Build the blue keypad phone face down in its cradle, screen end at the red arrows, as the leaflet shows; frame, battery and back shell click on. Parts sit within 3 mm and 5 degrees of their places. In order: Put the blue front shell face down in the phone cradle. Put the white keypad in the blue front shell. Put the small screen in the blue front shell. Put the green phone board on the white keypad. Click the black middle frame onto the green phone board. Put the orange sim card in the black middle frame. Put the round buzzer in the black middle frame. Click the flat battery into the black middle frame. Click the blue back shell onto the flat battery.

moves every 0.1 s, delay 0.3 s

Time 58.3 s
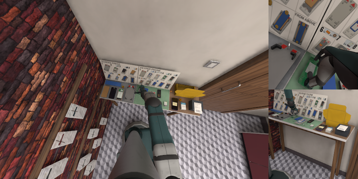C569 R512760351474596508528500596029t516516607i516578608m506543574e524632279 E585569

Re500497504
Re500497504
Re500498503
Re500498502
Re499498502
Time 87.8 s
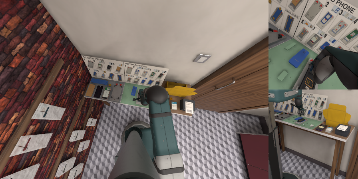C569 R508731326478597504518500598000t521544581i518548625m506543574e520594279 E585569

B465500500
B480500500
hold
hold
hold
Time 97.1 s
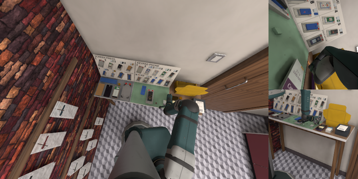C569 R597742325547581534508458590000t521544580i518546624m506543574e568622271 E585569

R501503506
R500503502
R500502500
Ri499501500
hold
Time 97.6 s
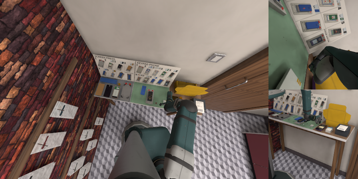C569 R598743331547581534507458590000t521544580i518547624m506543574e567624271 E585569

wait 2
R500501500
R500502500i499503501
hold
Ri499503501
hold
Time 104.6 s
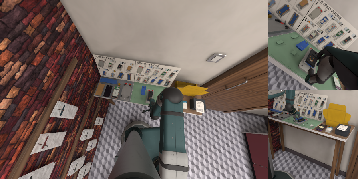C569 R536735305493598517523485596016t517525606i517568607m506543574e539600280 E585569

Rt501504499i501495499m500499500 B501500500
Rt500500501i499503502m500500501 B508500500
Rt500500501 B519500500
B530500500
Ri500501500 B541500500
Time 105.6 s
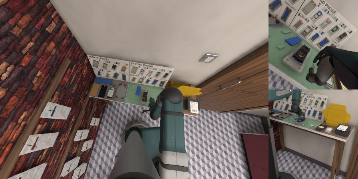C569 R537735305493598517523485596011t517529607i518565608m506543574e542600281 E585569

B565500501
B561500500
B555500500
B547500500
B537500500
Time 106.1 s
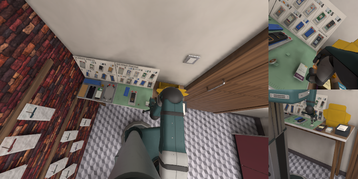C569 R536735305493598517523485596011t517529607i518565608m506544574e541600281 E585569

B526500500
B515500500
hold
hold
hold
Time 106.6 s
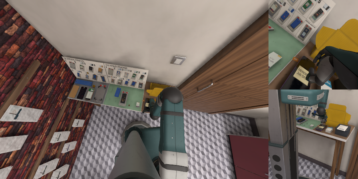C569 R536735305493598517523485596011t517529607i518565608m506544574e538600280 E585569

hold
hold
R481502509495495501500
R463504519491491501500
R459507521490490501500
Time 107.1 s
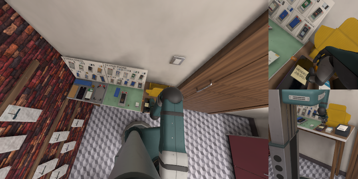C569 R536735305493598517523485596011t517529607i518565608m506544574e538600280 E585569

R465510517491492501500
R480513509495495500500
R492513503498498500500
R498509500
hold
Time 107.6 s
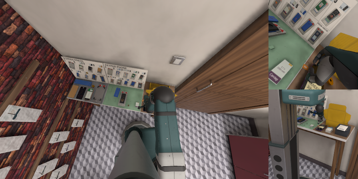C569 R520739313491600502509499600011t517529607i518565608m506544574e526599281 E585569

hold
hold
hold
R499505499500501501500
R499509499500502502500
R499510499500502502500
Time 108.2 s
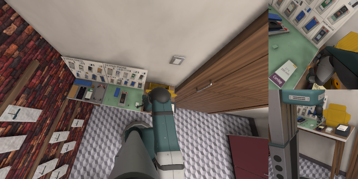C569 R519742313491600501508500600011t517529607i518565608m506544574e526602281 E585569

R499509499
R499508499501501501500
R500505500
R500503500500500500500
hold
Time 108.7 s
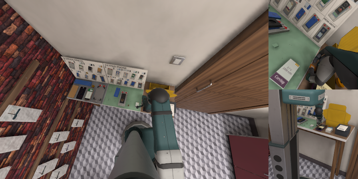C569 R519746312488599501511500599011t517529607i518565608m506544574e525607281 E585569

hold
Rt500505500i500495500
hold
hold
Ri500495500
R500500499
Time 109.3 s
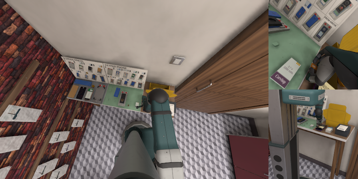C569 R518747313488599501511500599008t517531606i518563608m506543574e525607281 E585569

Rt500501500i500495500
Rt500499499i500499499
R500501499t500501498i500498498m500500497
hold
Rt501503499i501497499m500500497
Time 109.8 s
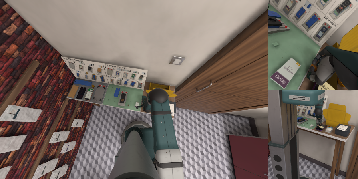C569 R518747313488599501511500599003t517533607i518559608m506543574e525607281 E585569

Rm500500497
Rm500500497
Rt500502499i500497499m500500497
R500501500
hold
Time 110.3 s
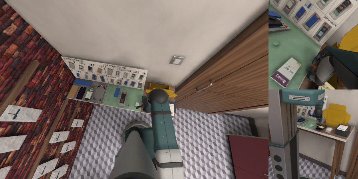C569 R518747312488599501511500599003t518533606i519559608m506544570e525607281 E585569

R500499500
R500497500
R500493500
R500485500
R499479501
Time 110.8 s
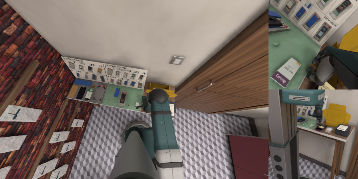C569 R518747312488599501511500599003t518533606i518559608m506544567e525607281 E585569

R493478503501503504500
R486481505503507508500
R480488507504509511500
R479495507504508511500
R486498505503505507500
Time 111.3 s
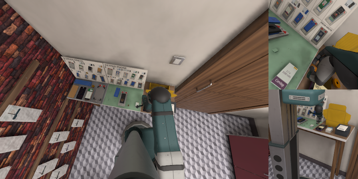C569 R516738314484599503515499599003t518533606i518559608m506544567e523598281 E585569

R494500501
hold
hold
B499500500
B491500503
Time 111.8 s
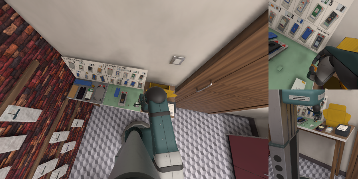C569 R509736316473596510524497597003t518533606i518559608m506544567e520599280 E585569

B477500509
B461499515
B450499519
B447499520
B449499519
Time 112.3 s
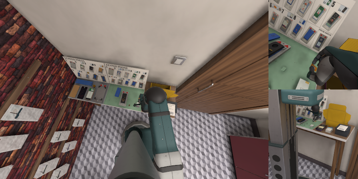C569 R508736316472596510524497597003t518533606i518559608m506544567e515599280 E585569

B458499516
B471500510
hold
hold
hold
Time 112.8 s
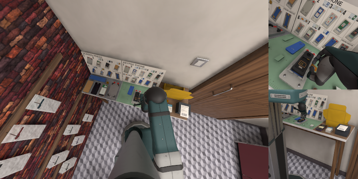C569 R510736316473596510524497597003t518533606i518559608m506544567e520599280 E585569

hold
hold
hold
hold
R493503507501499501500
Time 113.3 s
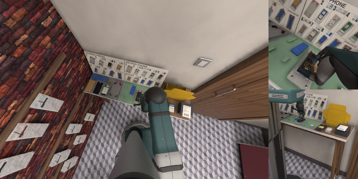C569 R509736316473596510524497597003t518533606i518559608m506544567e520599280 E585569

R485506514502498501500
R489507511
R497506504
hold
hold
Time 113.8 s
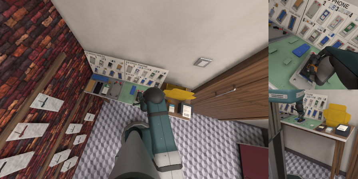C569 R505737320472595511522495597003t518533606i518559608m506544567e518602280 E585569

hold
hold
hold
R500503500499499499500
R501505501498498498500
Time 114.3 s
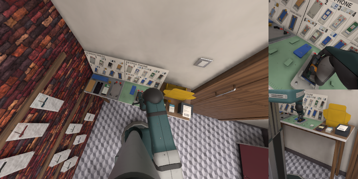C569 R505739320472595511522495597003t518533606i518559608m506544567e518603280 E585569

R501505501499498498500
R501504500
R500503499
R500502500
R501501500
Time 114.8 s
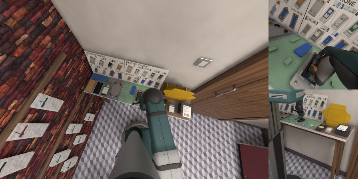C569 R505741320474596509520496598003t518533606i518559608m506544567e518604280 E585569

R502501499
hold
hold
hold
Rt499501499i500498499
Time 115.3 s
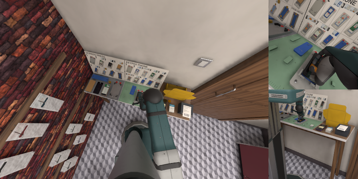C569 R506742320474596509520496598003t518533606i518559608m506544567e518605281 E585569

Rt501500500i500499500
Rt500498500i500502500
Rt500495501i500504500
Rt499497500i499505500m500500501
Rm500500502
hold
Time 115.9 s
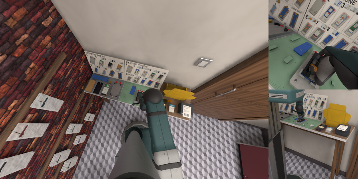C569 R506742320474596509520496598005t518532606i518560608m506544567e518605281 E585569

hold
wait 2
R500498500
R500496500
R500494500m500500502
R500493500m500500503
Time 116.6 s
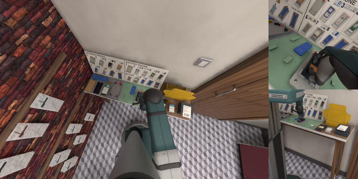C569 R506741320474596509520496598009t518530606i518564608m506544569e518605281 E585569

R500495500m500500504
Rm500500502
Rm500500502
R500499500
hold
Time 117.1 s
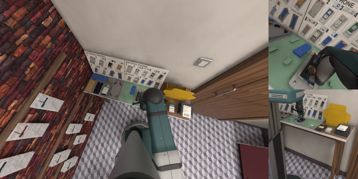C569 R506739320474596509520496598009t518530606i517564608m506543573e518602280 E585569

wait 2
R509493498499499497500t500496500i500503499
R519487496499498495500
R533490493500498492500
R543496491499497489500
R549499490499496488500
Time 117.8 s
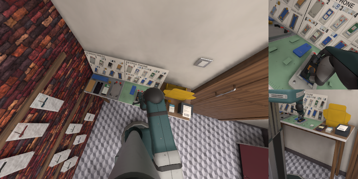C569 R509737320476597508519497598011t518528606i517566608m506543574e521599280 E585569

R550500490499496487500
R550500489500497487500
R551499489500497488500
R551500489500497488500
R551500490500497487500
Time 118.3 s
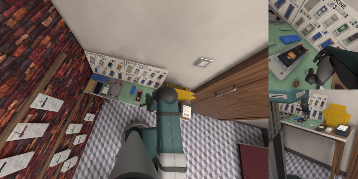C569 R532735315496600506512494599014t518526606i517567607m506543574e536596280 E585569

R551500489500498487500
R547500489500499488500
R530500493
R512500497500500497500
hold
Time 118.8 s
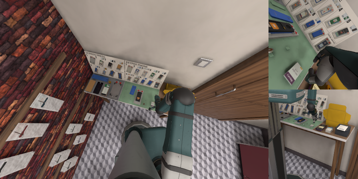C569 R560735309519598507506492599014t518526606i517567607m506543574e553597277 E585569

hold
hold
B494500499
B483500497
B471500497
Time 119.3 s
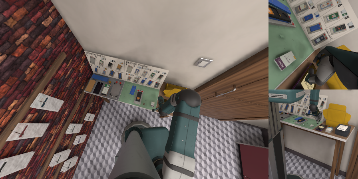C569 R565735308523597507505492600014t518526606i517567607m506543574e555597276 E585569

B461500498
B452500497
B444500494
B438500492
B435500490
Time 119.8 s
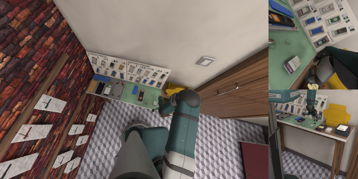C569 R565735308523597507505492600014t518526606i517567607m506543574e552597276 E585569

B434500489
B436500489
B439500490
B445500490
B452500491
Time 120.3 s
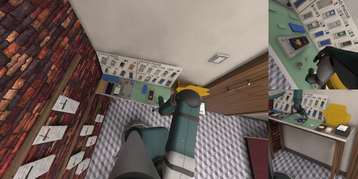C569 R565735308523597507505492600014t518526606i517567607m506543574e552597276 E585569

B461500493
B472500495
R501500500 B484500497
hold
hold
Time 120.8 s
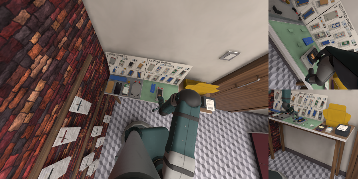C569 R565735308523597507505492600014t518526606i517567607m506543574e555597276 E585569

hold
hold
hold
R523501504498504500500
R547502509496509501500
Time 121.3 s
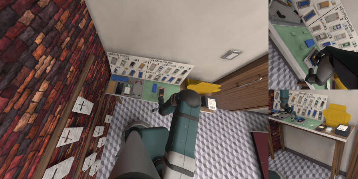C569 R565735308523597507505492600014t518526606i517567607m506543574e555597276 E585569

R556502510495510501500
R552503509495508501500
R534509505496505501500
R515514501
R505510500
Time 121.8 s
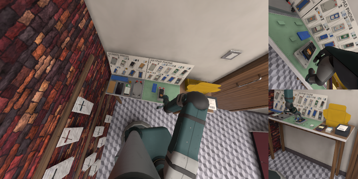C569 R583736311522597499516498599014t518526606i517567607m506543574e566597272 E585569

hold
hold
hold
hold
R499503500501500500500t499498500i499502500
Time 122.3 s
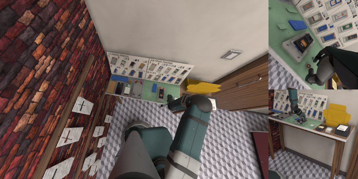C569 R589740312522598495520500598014t518526606i517567607m506543574e569601271 E585569

R499507501
R499508501
R500507500
R500506500
R500505499
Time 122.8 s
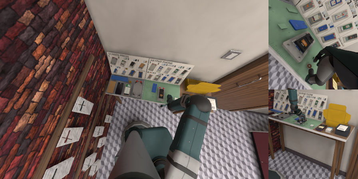C569 R589742312522598496520500598017t517525606i517569607m506543574e568604272 E585569

R500503499
R500501500
hold
hold
Rt501505500i501495500
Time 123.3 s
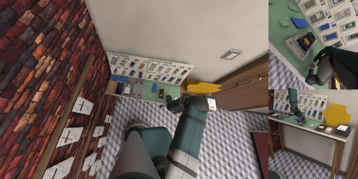C569 R589745312522598496520500598017t517524606i517569607m506543574e569606272 E585569

hold
Ri501495500
Rt500502500i500495500
Ri500495500
Rt500502500i500495500
Rt500503500i500495500
